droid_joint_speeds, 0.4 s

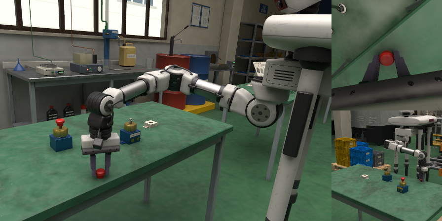R joints -2 100 -99 93 -80 81 125, 607 405 21, 0 0 -100, 52 85 0, 31. Torso joints 574. Base. Camera 42 879 446, 55 -79 -28, -81 -59 8

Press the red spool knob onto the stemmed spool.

[0.02, 0.06, 0.06, 0.00, 0.06, 0.05, -0.02, 1.00, 0.000, 0.000, 0.000, 0.000]
